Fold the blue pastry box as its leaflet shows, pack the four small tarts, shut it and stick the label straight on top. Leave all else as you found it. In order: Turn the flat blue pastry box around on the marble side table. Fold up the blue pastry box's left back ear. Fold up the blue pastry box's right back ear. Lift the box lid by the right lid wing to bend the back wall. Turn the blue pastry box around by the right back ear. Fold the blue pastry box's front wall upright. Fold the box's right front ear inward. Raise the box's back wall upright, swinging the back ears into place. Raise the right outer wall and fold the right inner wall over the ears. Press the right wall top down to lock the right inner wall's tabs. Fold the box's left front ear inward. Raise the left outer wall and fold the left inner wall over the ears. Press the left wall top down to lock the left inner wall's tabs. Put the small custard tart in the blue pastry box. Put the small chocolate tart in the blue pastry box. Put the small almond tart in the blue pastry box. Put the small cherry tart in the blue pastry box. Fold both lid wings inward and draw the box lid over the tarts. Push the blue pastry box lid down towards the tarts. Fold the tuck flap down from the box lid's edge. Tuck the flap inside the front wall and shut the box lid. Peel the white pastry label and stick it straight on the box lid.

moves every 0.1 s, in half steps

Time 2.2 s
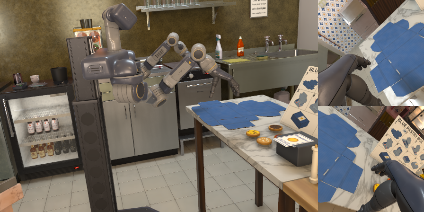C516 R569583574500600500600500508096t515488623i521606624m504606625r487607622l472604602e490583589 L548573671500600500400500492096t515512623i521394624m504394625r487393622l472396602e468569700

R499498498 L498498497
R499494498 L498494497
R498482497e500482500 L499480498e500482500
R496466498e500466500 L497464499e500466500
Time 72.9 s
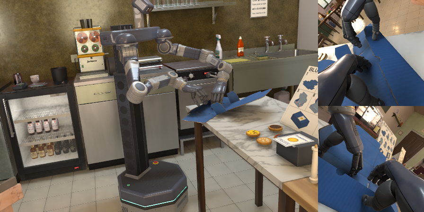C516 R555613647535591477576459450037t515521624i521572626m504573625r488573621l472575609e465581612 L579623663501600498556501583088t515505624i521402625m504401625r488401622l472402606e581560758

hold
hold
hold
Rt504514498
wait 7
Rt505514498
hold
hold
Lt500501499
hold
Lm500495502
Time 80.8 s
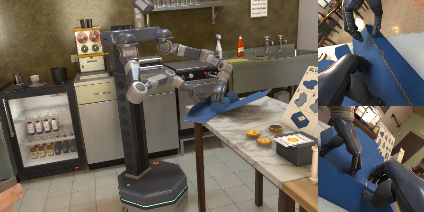C516 R550610650535591477576458450028t519529623i521572626m504573625r488573621l472575609e465582612 L579623663501600498556501583088t516505625i521402625m505401625r488401622l472402606e581560758

R460488523502500503500t499500500 Lt500500499
R457486518505500509500t498498501
R453470506510500517500t498494501 Lt499500499m500495501
R452454497516500523500t497493501
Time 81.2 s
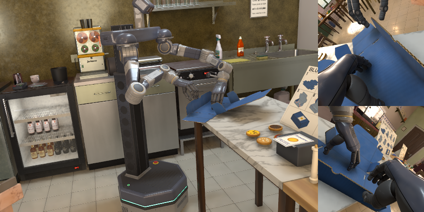C516 R540604653527595482579468448031t517526624i521572626m504573625r488573621l472575609e463582612 L579623663501600498556501583089t515505624i521402625m504401624r488401622l472402606e581560758

R468464495512500516500t498494501
R487488498504500507500 Lt499499501m500495502
hold
hold
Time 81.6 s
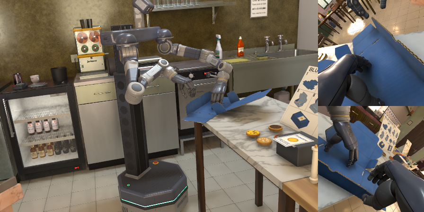C516 R537601653522597486581474447036t515521625i521572626m504573625r488573621l472575609e462582612 L579622663500600498556502583088t515505624i521402625m504401625r488401622l472402606e581560758

hold
R500500500
R505504504497500495500 Lt499499500
R513510515489500485500e518502503
R519518521485500478500e522502506
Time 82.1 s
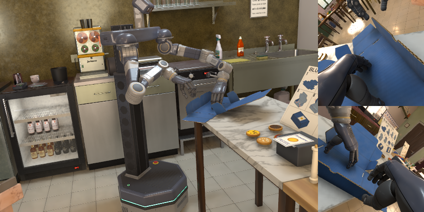C516 R539602654526595482579468448036t515521625i521572626m504573625r488573621l472575609e464582612 L579622663500600497556502583088t515505624i521402625m504402625r488401622l472402606e581560758

R520524514488500479500e513504506
R518528503491500484500e504502502
R516530496494500490500
R521526488497500495500
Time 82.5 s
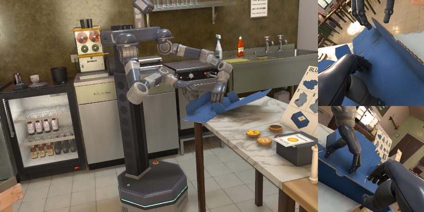C516 R543608655538589475574455451036t515521625i521572626m504573625r488573621l472575609e465583613 L579622663500600497556502583088t515505624i521402625m504401625r488401622l472402606e581560758

R528514480498500497500
R534506474500500500500
R539506471504500507500
R540514473505500509500e509490495 Lm500495500
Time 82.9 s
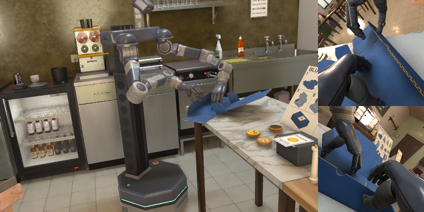C516 R550610651537590475575456451037t515521625i521572626m504573625r488573621l472575609e466581612 L579622663501600497556502583088t515505624i521402625m504401625r488401622l472402606e581560758

R536524475e507492496
R526526481e503498498
R512514489
hold
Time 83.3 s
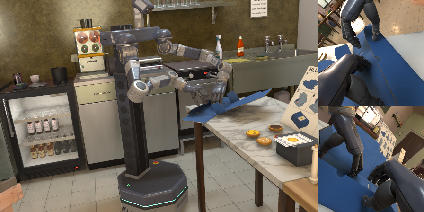C516 R555613648535591477576458450039t515518625i521572626m504573625r488573621l472575609e467580612 L578623663501600498556501583088t514505624i521402625m503401625r488401622l472402606e581560758

R505512493t500504499 Lm501495501
Rt500505499
Rt501506499
Rt501507500
hold
Rt501508500 Lm502495501
Rt501508500 Lt501499500
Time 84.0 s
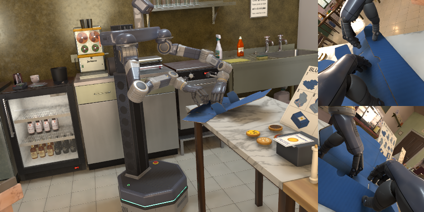C516 R555613648535591477576459450039t514518624i521572626m504573625r488573621l472575609e467580611 L578623663501600498556501583088t514505624i521402625m503401625r488401622l472402606e581560758

Rt501509500
hold
Rt502509499 Lm502496502
Rt502510499 Lt501499501
hold
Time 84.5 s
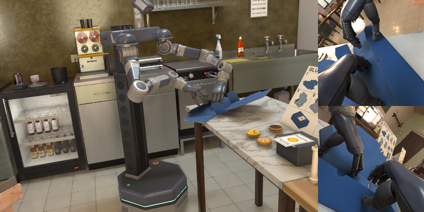C516 R555613648535591478576459450038t514519625i521572626m504573625r488573621l472575609e467580611 L579622663501600497556502583088t515505625i521402625m504401626r488401622l472402606e581560758

hold
Rt502511498
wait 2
Rt502511498
Rt502512498 Lt500500499m501496500
Rt503512498
hold
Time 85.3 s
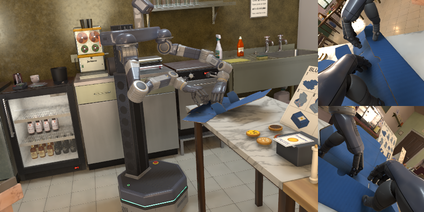C516 R555613648534591478576459450038t514520624i521572626m504573625r488573621l472575609e467580611 L579623663501600497556502583088t515505624i521402625m504401625r488401622l472402606e581560758

Rt503513498
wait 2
Lt501499501
hold
Rt503514499
hold
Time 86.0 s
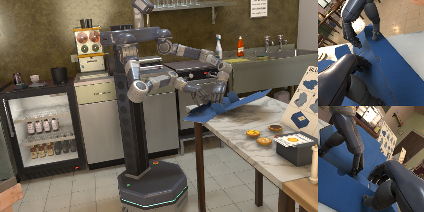C516 R555613648534591478576459450037t515520625i521572626m504573625r488573621l472575609e467580611 L578623663501600498556501583088t515505624i521402625m504401625r488401622l472402606e581560758

Rt503514498
hold
Lm502497501
hold
Rt503514498
Rt503514497
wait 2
Lm502497502
hold
Rt504515498
hold
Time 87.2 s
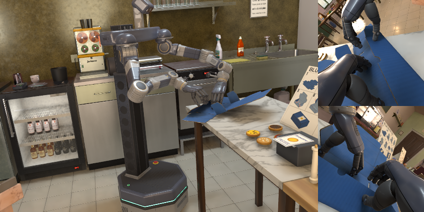C516 R555613648534591478577459450037t515521624i521572626m504573625r488573621l472575609e467580611 L579622663501600497556502583088t515505625i521402625m504401626r488401622l472402606e581560758

Lm502497501
Rt504515497
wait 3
Lm502497500
hold
hold
Lt502499500
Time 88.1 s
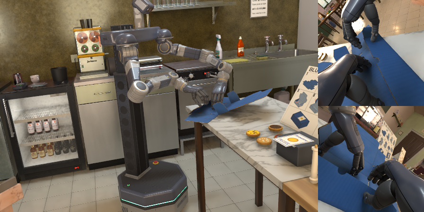C516 R555614647535591477576459450031t515526623i521572626m504573625r488573621l472575609e467580611 L579623662501600498556501583090t514506624i521402625m504400625r488401622l472402606e581560758

Rt503509498
Rt503507499
Rt503505499 Lt502498500m502500501
Rt503503500
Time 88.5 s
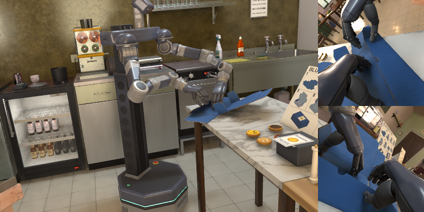C516 R556614647535591477576458450029t516529623i521572626m504573625r488573621l472575609e467580611 L579623662501600498556501583090t514506624i521402625m504399625r488401622l472402606e581560758

Rt502501500 Lm502501502
Rt502500501 Lt502497501
Rt502498501 Lm501502502
Rt502497501
Rt501496501 Lt503497501
Rt501495501 Lm502503502
Rt501494502 Lt503496501
Rt501493502
Rt501492502
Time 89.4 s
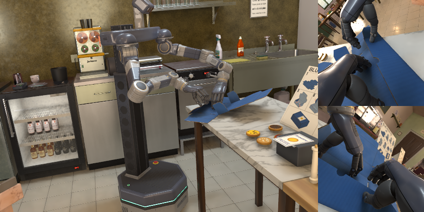C516 R556613647535591477576458450032t516526624i521572626m504573625r488573621l472575609e467580611 L579623662501600497556502583090t515506624i521402625m504400625r488401622l472402606e581560758

Rt500491501 Lm501504501
Rt500492501
Rt500493501 Lt503495501
Rt499494501 Lm502505502
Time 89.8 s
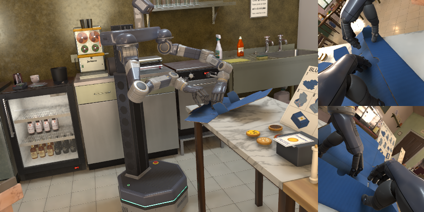C516 R556613647535591477576458450038t516520625i521572626m504573625r488573621l472575609e467580611 L579623662501600497556502583090t515506624i521402625m504400625r488401622l472402606e581560758

Lt503495502
Rt499497500
R500508500500500500500 Lt503494502
Rt499500500 Lt502497501m501503501
Rt499500500 Lt501494501i500503501
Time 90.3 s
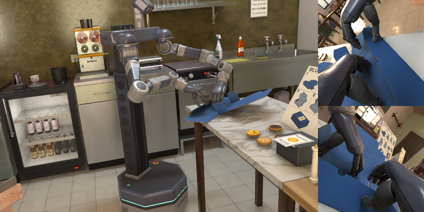C516 R556614647535591477576458450040t515518625i521572626m504573625r488573621l472575609e467580611 L579623662501600497556502583089t515506625i521402625m504400625r488401622l472402606e581560758

R499506498t499501500 Lt500489501i500506501m500503500
Lt501483502i500508501m500505500
Rt499502500 Lt501484502
Lt501487502i500505501m501505501
Rt499503499 Lt501490502i500503501m501504501
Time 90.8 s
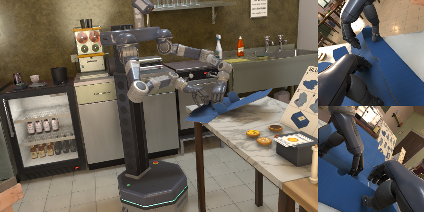C516 R556614647535591477576458450039t515518625i521572626m504573625r488573621l472575609e467580611 L579623663501600498556501583087t514504625i520404626m503400625r488401622l472402606e581560757

Lt501493501i500502501
Rt499504499 Lt501494501m501503501
Lt501491501i500503500m501504501
Rt499505500
hold
Rt498505500 Lt501492502i500502501
Rt498506500 Lt501494501i501501500m501503501
Lt501496501i501500500
Lt501493501i500502500
Rt499506499
Lt501494501i500501501
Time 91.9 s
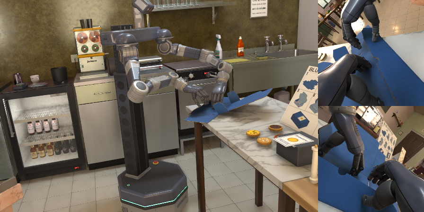C516 R556614647535591478576459450038t515520625i521572626m504573625r488573621l472575609e467580611 L578623663501600498556501583087t514504625i520404626m503400625r488401622l472402606e581560757

Rt499507499 Lt501495501
Lt501496501i501500500
Lt501494501i501501500
Rt499507499 Lt501490501i500503500m501504500
hold
Rt499508499 Lt501491501i500502500m501504501
Lt502494501i501501500m501503501
Lt502495501
Rt499508498 Lt501497501i501500500m501502501
hold
Lt501498500i500499500
Rt499508499
Lt501499500
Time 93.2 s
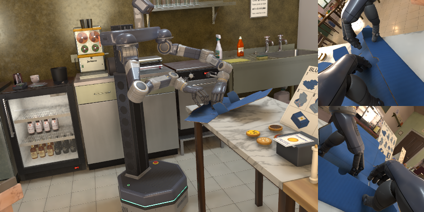C516 R556614647535591478576459450036t515521624i521572626m504573625r488573621l472575609e467580611 L579623663501600498556501583087t514505624i520404626m504401624r488401622l472402606e581560757

hold
Li501498500
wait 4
Rt500505500
hold
hold
hold
Rt500504499
hold
hold
Rt500504500
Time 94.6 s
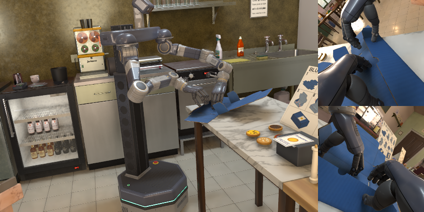C516 R556614647535591478576458450036t515522624i521572626m504573625r488573621l472575609e467580611 L579623663501600498556501583088t514505624i521403626m504401624r488401622l472402606e581560757

Rt500503500
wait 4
Rt500503500
Rt500502500
hold
hold
R488494507
R475482517
R468480521t500501500
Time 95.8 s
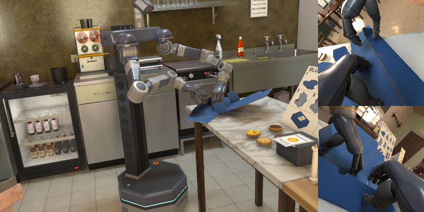C516 R553612649535591477576458450034t515523624i521572626m504573625r488573621l472575609e466581612 L579623662501600498556501583088t514505624i521404626m504401624r488401622l472402606e581560757

R468486521
R473492518t500500499
R478496515t500499500e503500501
R477494513502500503500e502498499
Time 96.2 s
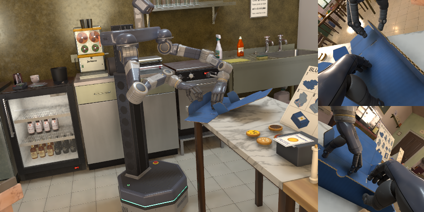C516 R547609652535591477576458450035t515523624i521572626m504573625r488573621l472575609e465582612 L579623662501600498556501583088t514505624i521403626m504401624r488401622l472402606e581560757

R473486509505500509500t500498500e496498498
R462464501512500516500t500499500e490494494
R455450493516500523500e490492494
R469466495511500519500e495494496
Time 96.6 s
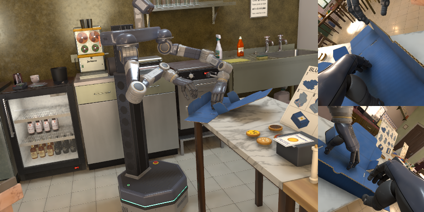C516 R539603653525596484580471447036t515521624i521572626m504573625r488573621l472575609e464581611 L579623662501600498556501583088t514505624i521403626m504401624r488401622l472402606e581560757

hold
hold
R501500502
hold
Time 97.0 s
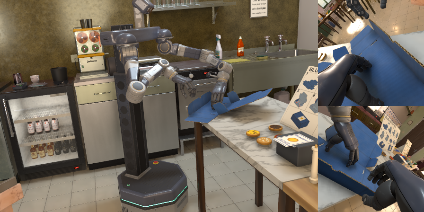C516 R537601653521597486581474447036t515521624i521572626m504573625r488573621l472575609e464580611 L579623662501600498556501583088t514505624i521403626m504401624r488401622l472402606e581560757

R495498496
R475486468506504506500
R458476439511508512500t500503500i500497500m500497500r500497500l500497500
R464494421511508512500t501504500i500496500m500499500
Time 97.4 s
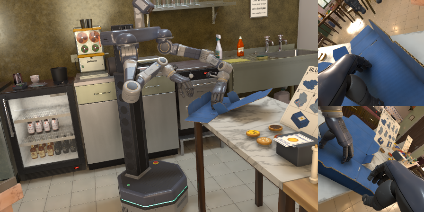C516 R532599646516598489580480443035t515522624i521572626m504572625r488572621l472574609e455579609 L579623662501600498556501583088t514505624i521403626m504401624r488401622l472402606e581560757

R479522422509508511500t500503500i500496500m500497500e414484494
R495540450507506508500m500499500r500496500l501497500e443494500
R503546482t500506499i500496499m500497500r500494500l501495500
R505544497t500504500i500496500m500495500r500496500
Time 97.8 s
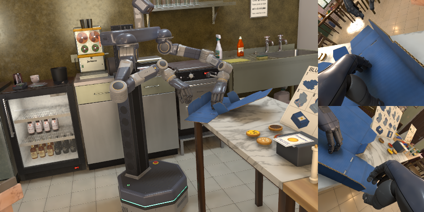C516 R530606635511599494579488440027t515526624i521567626m504569625r488567621l473570610e441578609 L579623662501600498556501583088t514505624i521404626m504401624r488401622l472402606e581560758

R504538500t500503500i500495500m500495500r500496500l500495500
R502524499t500502501m500495500r500497500
R502510499t500503500i500495500m500495500r500496500l500495500
R502504499t500504500m500495500r500496500
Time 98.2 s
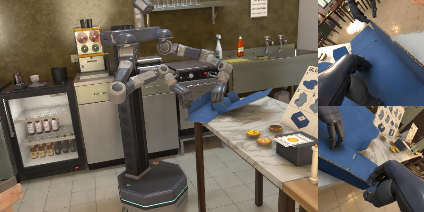C516 R530611635511599494579488439017t515530624i521562626m504563625r488562621l473564610e439579611 L579623662501600498556501583088t514505624i521404626m504401624r488401622l472402606e581560758

R501504502t500505500i500495500m500495500r500496500l500495500
R500504500t500504500m500496500r500496500
R500504500t500504500i500494500m500495500r500496500l500494500
R500504500t500505500i500494500m500495500r500495500l500494500
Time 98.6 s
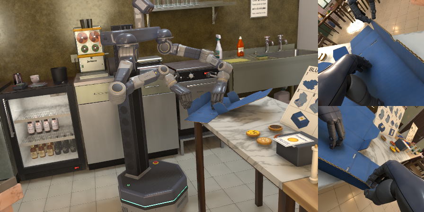C516 R531612635511599494579488439007t515535624i521556626m504557625r488557621l472558610e439580611 L579623662501600498556501583088t514505624i521404626m504401624r488401622l472402606e581560758

Ri500494500m500495500r500495500l500495500
R501502502t500505500m500495500r500495500
Rt500503499i500497499m500499500r500493500l500495500
Rt501509497i500495498m500499499
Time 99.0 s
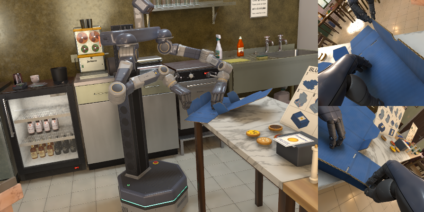C516 R531613635511599494579487439000t515537625i521552626m504553626r488551622l472553610e439580611 L579623662501600498556501583088t514505624i521404626m504401624r488401622l472402606e581560758

R500502500t501514495i499492497m501498498
Rt502514495m501497498
Rt501515495i499490497m500495498
R506500499499488503500m500495498
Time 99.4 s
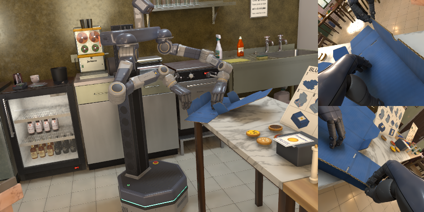C516 R531613635511599494579488439000t515539624i521552626m504553625r488547622l472549610e439580611 L579623662501600498556501583088t514505624i521404626m504401624r488401622l472402606e581560757

R518500492499464505500
R530500488498448508500t502514495e490432462
R532500487499442510500e500420459
R534502490500440509500
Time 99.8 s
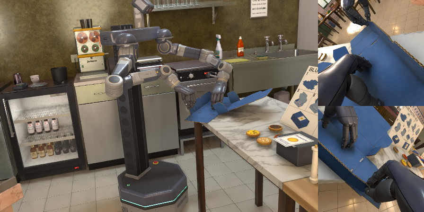C516 R535612632507600495595492470000t515539624i521552626m504552625r488547621l472549610e438567604 L578623662501600498556501583088t514505624i521404626m504401624r488401622l472402606e581560757

R535502496499440505500
R536500503498440504500
R536500507498440501500
R535500512498440501500
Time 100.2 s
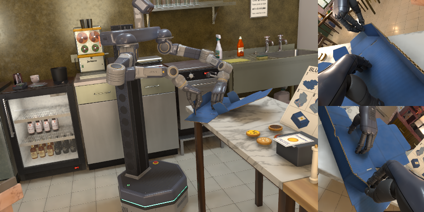C516 R543612631505600496599495514000t515539624i521552626m504552625r488547622l472549610e444551598 L579623662501600498556501583088t514505624i521404626m504401624r488401622l472402606e581560758

R535500517497440502500
R534500524497440502500
R531500531498440501500
R526500534498440501500
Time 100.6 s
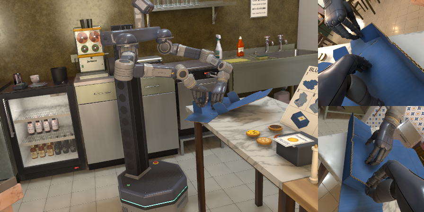C516 R551611635506600496583497556000t515539624i521551626m504553626r488547621l472549610e455549597 L579623662500600498556501583088t514505624i521404626m504401624r488401622l472402606e581560758

R521502536498438504500
R517504541498438504500e566516511
R513504543498440504500e567508512
R506504543498440504500t504515495e564510516
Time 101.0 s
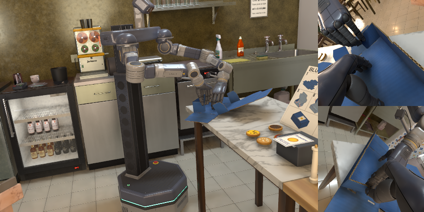C516 R555611643506600496549500587000t514539624i521550626m504554626r488547621l472549610e469553600 L579623662501600498556501583088t514505624i521404626m504401624r488401622l472402606e581560758

R497506543497440502500e561508518
R492506542495440503500e559502519
R486506540496440505500e558498520
R481506536496440505500e551500521
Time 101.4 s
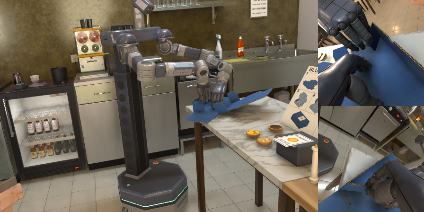C516 R555611652507600497506503600000t514539624i521550626m504555626r488547621l472549610e481553604 L579623662501600498556501583088t514505624i521404626m504401624r488401622l472402606e581560758

R477506532495442503500e547500522
R483506519498462504500t505514495i499493497m501492496e529498514
R499504494499506503500e497500499
R510502473503542501500e469504486
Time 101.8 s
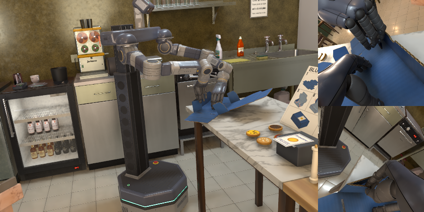C516 R552612656506600497483504598000t514539624i520550625m504554626r488547622l472549610e486552606 L579623662501600498556501583088t514505624i521403626m504401624r488401622l472402606e581560758

R512502465503556501500e455508482
R511504464503560501500e453508483
R507506459504562502500e451502482
R500506456505560504500
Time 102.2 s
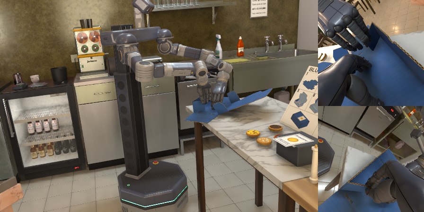C516 R556611648505600497527501596000t514539624i520551626m504555626r488547622l472549610e476553602 L579623662501600498556501583088t514505624i521403626m504401624r488401622l472402606e581560758

R496508456504560507500
R491510457505560509500
R487510457506560510500e455490489
R487510466505548509500t503508497i500495498m500496498e467484491
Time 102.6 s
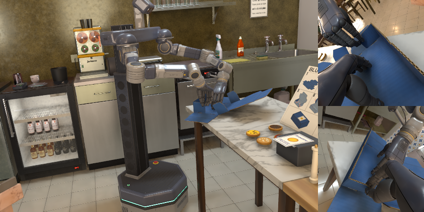C516 R555612638499600501566500575000t515539624i520551626m504554626r488547622l472549610e466552599 L579623662501600498556501583088t514505624i521403626m504401624r488401622l472402606e581560758

R491508484503524505500t500501500i500499500m500501500e482496497
R496504498t499499500i500501500m500502500r500502500l500502500
Rt500497500i500502500m500503500r500503500l500503500
Rt500498500r500503500l500503500
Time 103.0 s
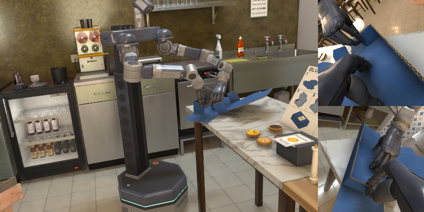C516 R554613636497600502573501568002t514536625i520551626m504556626r488549621l472551610e464551599 L579623662501600498556501583088t514505624i521404626m504401624r488401622l472402606e581560758

Ri500503500
Ri500505500m500501500
Ri500506500
Ri500508499
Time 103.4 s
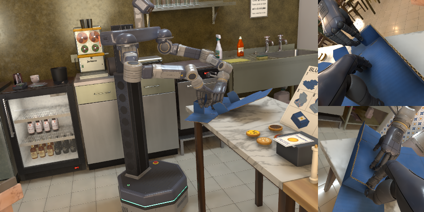C516 R554613636497600502573501568005t514535625i520553626m504557626r488550621l472553610e464551599 L579623662501600498556501583088t514505624i521404626m504401624r488401622l472402606e581560758

Ri500504499
Rt500498500m500502500r500502500l500502500
hold
Rt501496500i500504500m500504500r500508500l500508500
